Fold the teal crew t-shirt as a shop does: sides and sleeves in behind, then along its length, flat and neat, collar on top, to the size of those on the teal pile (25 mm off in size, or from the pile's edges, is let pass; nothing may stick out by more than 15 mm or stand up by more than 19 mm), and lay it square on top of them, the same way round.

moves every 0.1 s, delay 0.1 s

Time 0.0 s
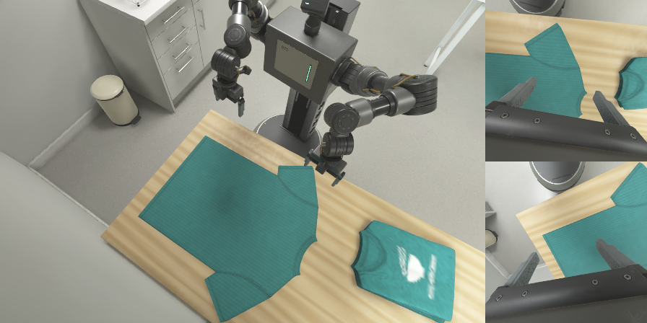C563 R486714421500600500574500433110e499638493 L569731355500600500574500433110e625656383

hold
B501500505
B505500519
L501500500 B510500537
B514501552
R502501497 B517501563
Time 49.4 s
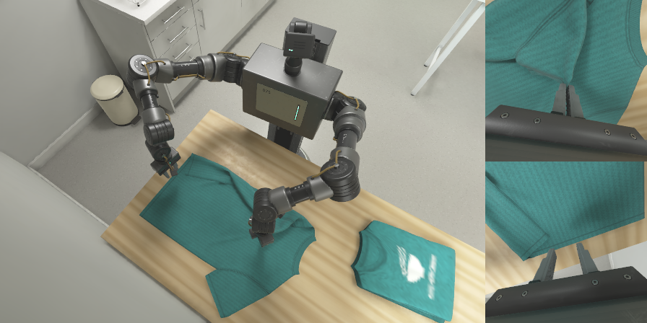C563 R423769377499600499429498430040e408681435 L515776309500600500538500407004e570685330

R516506510500520500500e498501502
R515507509500520500500
R514508508500520499500
R513509507500519499500
R511511507499519499500
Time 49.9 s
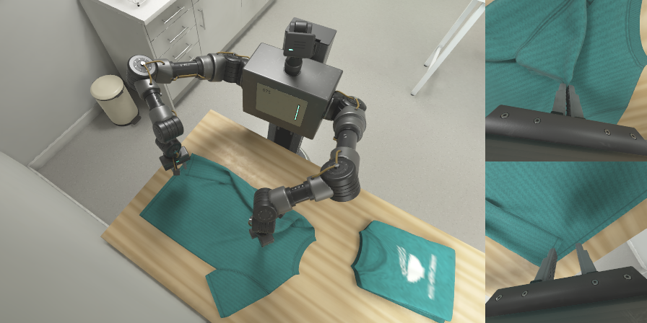C563 R430772382499600499410499457037e407683435 L515776309500600500538500407004e570685330

R510511506499519500497
R509513506500520500500
R509514505500520500500
R507515504500519499500
R506516503500519499500
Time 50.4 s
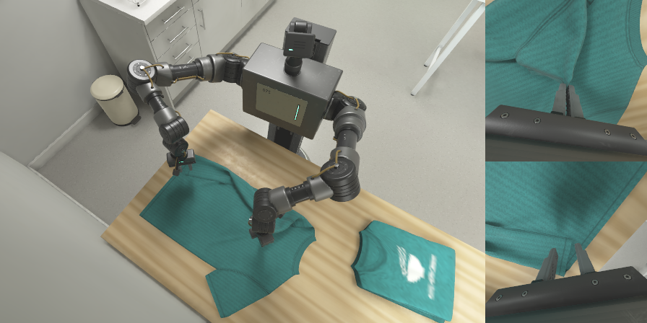C563 R435779384499600498401498489034e406688434 L515776309500600500538500407004e570685330

R504516502500519500500
R503516502500517500500e500509495
R502515501500515500500e499508497
R501513501499512500497e499508498
R501510500499509500497e499505499
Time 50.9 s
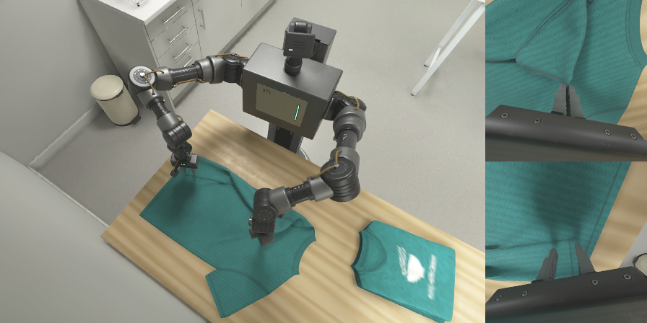C563 R437786385499600499401499515034e406692432 L515776309500600500538500407004e570685330

R500506500500506500497e499504499
Re500502499
R500501500500501500500
hold
hold
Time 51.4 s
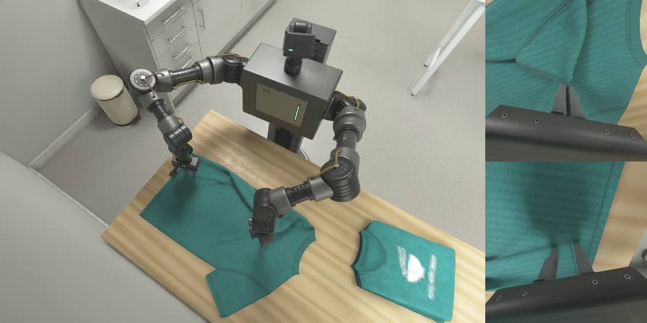C563 R437789385499600499403499525031e406694432 L515776309500600500538500407004e570685330

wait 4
R501501500
hold
R500501500
R500501500
R500501500500500500497
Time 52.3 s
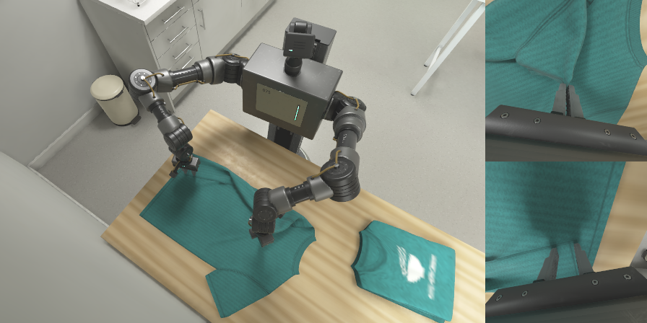C563 R437789385499600498403499524031e406695431 L515776309500600500538500407004e570685330

R502501500
hold
R503500499500500500493
R503501499500500500490
R504501499
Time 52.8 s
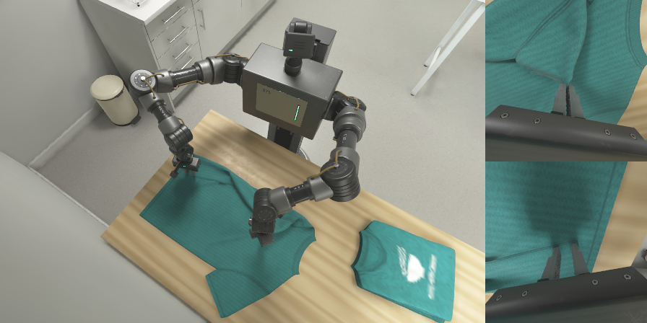C563 R437789385499600499403499524021e406695431 L515776309500600500538500407004e570685330

R503501500500500500494
R503501499
R503501499500500500497
R503501499
R503501500500500500497
